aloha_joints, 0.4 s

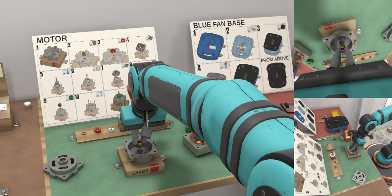R joints 12 -17 125 1 54 -1, 522 -96 81, 30 -5 -95, 20 98 1, 15. Camera -180 280 655, 76 -43 -49, -48 -88 2
[0.209, -0.301, 2.186, 0.012, 0.949, -0.015, 0.13]

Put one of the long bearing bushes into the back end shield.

[0.214, -0.295, 2.196, 0.009, 0.945, -0.023, 0.00]
